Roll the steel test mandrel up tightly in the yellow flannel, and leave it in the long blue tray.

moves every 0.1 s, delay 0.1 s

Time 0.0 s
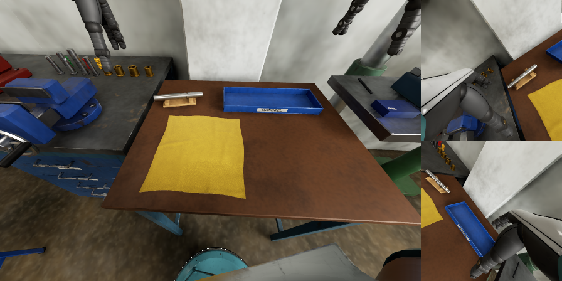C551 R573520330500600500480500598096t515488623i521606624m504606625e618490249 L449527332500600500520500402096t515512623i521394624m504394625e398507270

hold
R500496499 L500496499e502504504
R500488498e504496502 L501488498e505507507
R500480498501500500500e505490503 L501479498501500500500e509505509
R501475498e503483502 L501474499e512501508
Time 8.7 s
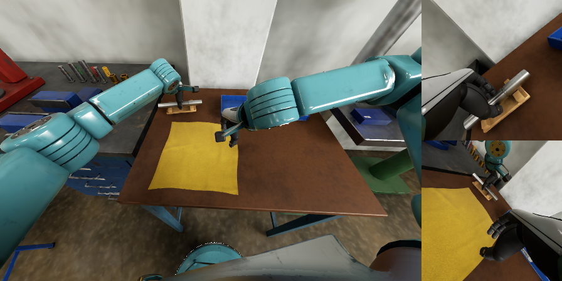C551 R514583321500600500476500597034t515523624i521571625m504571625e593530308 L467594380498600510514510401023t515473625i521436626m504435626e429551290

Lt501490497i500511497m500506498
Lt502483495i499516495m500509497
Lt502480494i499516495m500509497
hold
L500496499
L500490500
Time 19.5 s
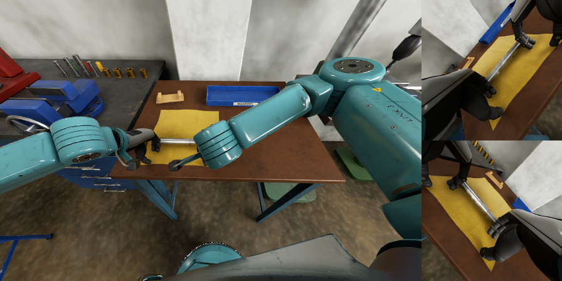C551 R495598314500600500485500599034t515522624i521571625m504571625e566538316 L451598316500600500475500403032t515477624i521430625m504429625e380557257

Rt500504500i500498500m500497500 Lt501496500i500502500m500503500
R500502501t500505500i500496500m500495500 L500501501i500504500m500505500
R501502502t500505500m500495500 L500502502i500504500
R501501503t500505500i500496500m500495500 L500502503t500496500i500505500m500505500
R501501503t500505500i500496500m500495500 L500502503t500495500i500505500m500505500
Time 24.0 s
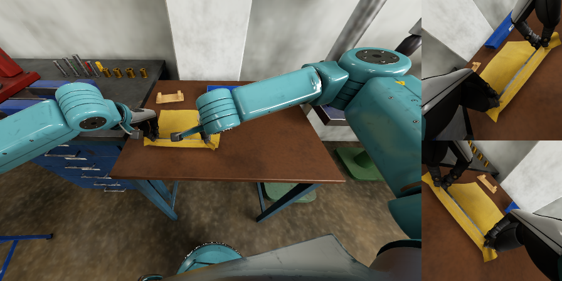C551 R495590327500600500486500599000t514541625i522550626m504549627e571534315 L452589329500600500474500403000t514459625i522451625m505450625e385554265

R504501517 L497501518
R504502514 L497502515
R504504512 L497503513
R503504511 L497502512
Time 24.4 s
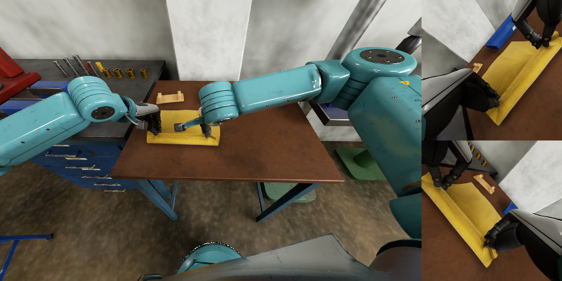C551 R496590334500600500486500599000t514541625i522550626m504549627e572534315 L452591336500600499474500403000t514459625i523451625m505450625e388554268

R503503507 L497501508
hold
hold
hold
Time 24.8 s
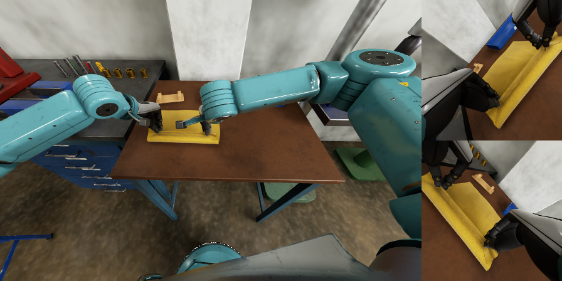C551 R496591336500600500486500599000t514541625i522550626m504550627e573534315 L452591339500600500474500403000t514459625i523451625m505450625e389555270

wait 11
R503500502 L496500502
R503500503t505530485i497480490m501490493 L497500503t505469484i496520489m500509494
R503500504t502509495i499498497m500504497 L497500504t502491495i498500499m500496498
R503501504t501489499i499513500m500516500 L497500504t501511499i500486500m500484500
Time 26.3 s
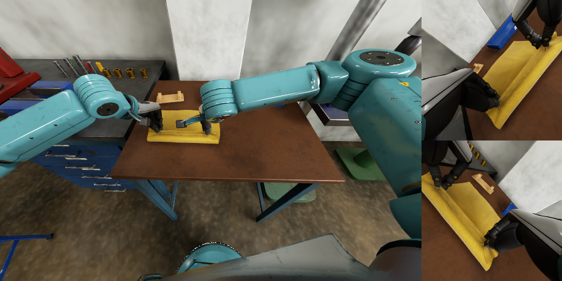C551 R496591337500600500486500599000t515542624i522552626m505552627e573534315 L452591340500600500474500403000t514458624i522449626m503449625e390555270

R502500504t500483500i499514499m500514499 L497499504t501516500i499486499m501483500
R501499503t500480501i499515499m500514499 L498498504t501519501i499484498m501485500
R500497503t500490501i500508500m500506499 L500496504t500510501i499491500m500494500
R500495503t500497500i500503500m500502500 L501494504t500503501i500497501m500499501
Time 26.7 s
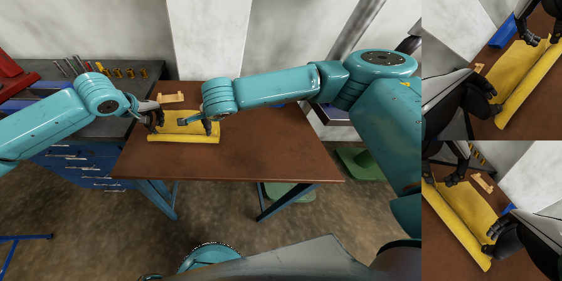C551 R497591338501600500486500599028t515525624i521568625m504568625e573534315 L451590341500600500475500403028t515475624i521432624m504431625e390554271

R500490503t500501500 L501490503
R500487502i500499500 L500487501t500498500m500501500
R500486501 L500487500
R500488500 L500489500
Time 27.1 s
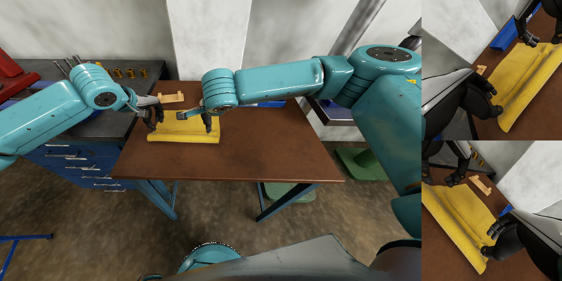C551 R497586339500600500486500599027t515526624i521568625m504568625e574532315 L451586342500600500475500403027t515474625i521433626m504432625e391552272

R500493500 L500493501
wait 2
R500500500
hold
Lt504498500i500496500
Lt527487498i501481501m500486504
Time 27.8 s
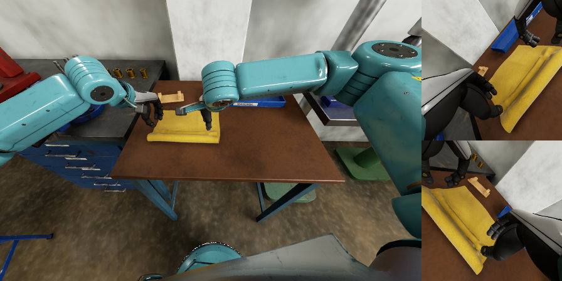C551 R497584339501600500486500599027t515526624i521568625m504567625e574531315 L451584342500600500475500403026t516474624i521433626m504432625e391551272

Lt546467485i503451492m499460503
Lt546449469i504438479m500432489
Lt522441457i504449475m500437480
Lt497452462i502474482m501455475
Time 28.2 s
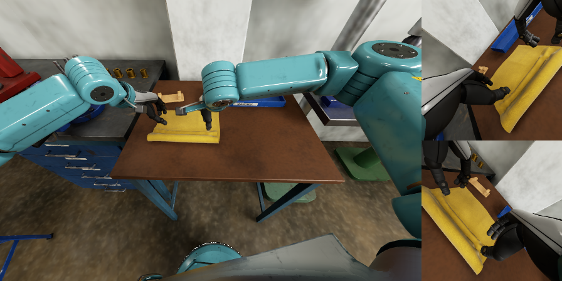C551 R497584339501600500486500599027t515526624i521568625m504567625e574531315 L451584342500600500475500403043t567436605i525377615m504379625e391551272

Lt487470476i501490491
Lt490487489i501493493m500491491
Lt494495497
R502500499t500494500i500506500m500506500 L502502497502500499500t496499501m500498498
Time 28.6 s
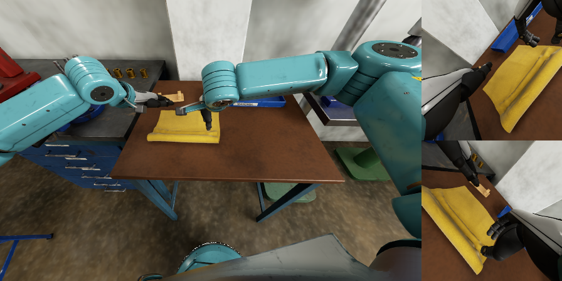C551 R497584339501600500486500599027t515526624i521568625m504567625e574531315 L451584342500600500475500403029t559397573i527358599m504348603e391551272

R507499498500499500500t500488500i500512500m500512500 L506506491504498498500
R511498497t500484500i500516500m500517500 L512512484508496497500t499500501e492511490
R515497497500498500500t500487500i500512500e516495496 L517516479511494495500
R518497496500498500500i500507500 L520520474512493494500
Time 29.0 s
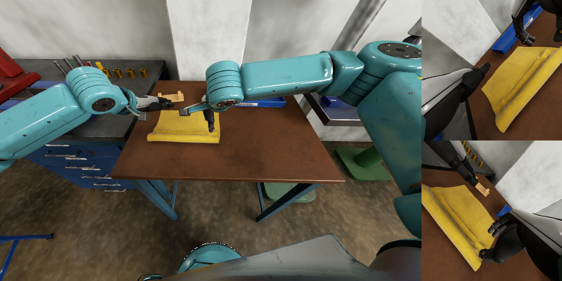C551 R500584338500600500485500599053t515513624i521581625m504581626e578530313 L455587338503600508478509403030t556396575i527356597m504346602e388556268

R521496496500498500500 L522521472513492494500
R522496495499497500500 L523522471514492494500t501500500
R524496495499497500500 L524522471515492493500
R523497495500497500500 L521524474513493494500
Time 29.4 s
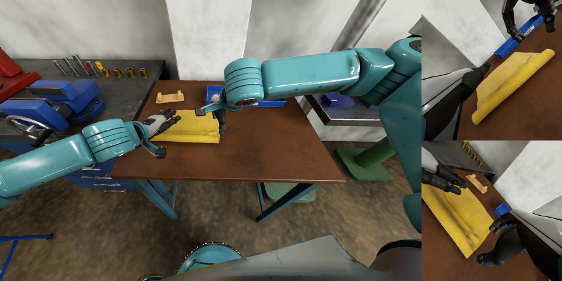C551 R509582336500600500481500598062t515508624i521585625m504585625e589529310 L464595327510596528491529405030t557397575i527356597m504346602e389569262

R521497495 L517527479511494495500
R518497496500498500500 L512527486508496497500t498499500e509524486
R515498496 L506524494e504513490
R512498497500498500500 L501518499e501507494
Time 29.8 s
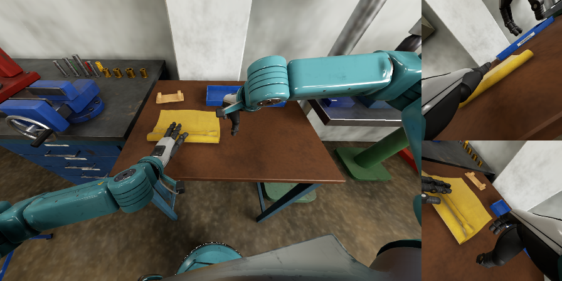C551 R517581334500600500478500598062t515508624i521585625m504585625e597530305 L471606319513590542501542409030t557397575i527356597m504346602e393580257

R509499498 L500513500t500500499e500505496
R505499499 L499508500t501500500e500502498
L500504500t500500499
L500503500499500500500t500500501
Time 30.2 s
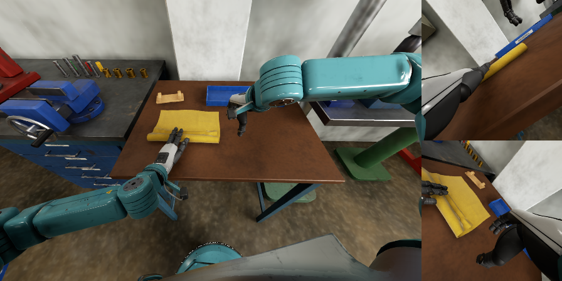C551 R520580333500600500477500597062t515508624i521585625m504585625e600530304 L471610320513589543501543410031t556396574i527355595m504346601e393581256

Lt499500500i499502501m500502501
hold
Li499502501m500502501
Lm500501501
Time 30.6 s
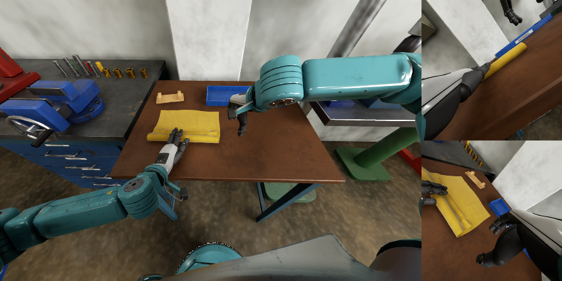C551 R520580333500600500477500597062t515508624i521585625m504585625e600530304 L471611320514589543501543410030t555396574i527356596m504347601e393582256

L499501502i500501501
L500501508i500501502m500501502
L500502515
L501502521
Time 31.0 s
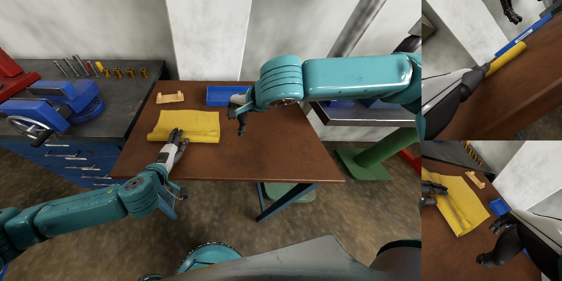C551 R520580333500600500477500597062t515508624i521585625m504585625e600530304 L471611322513590542501543409030t555396574i527356596m504347602e394581257

L501502526
L501501531i500502502
L501501533i500501501
L501503534t502501502i500499499m500499499
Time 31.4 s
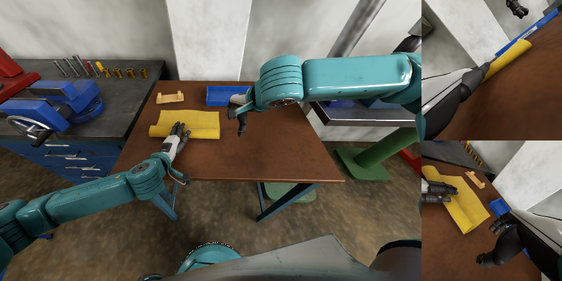C551 R520580333500600500477500597062t515508624i521585625m504585625e600530304 L471611331514590542501543410028t556396573i527357598m504348603e396580260

L501504534t500501503
L502504534
L501504534
L501505534t499502503
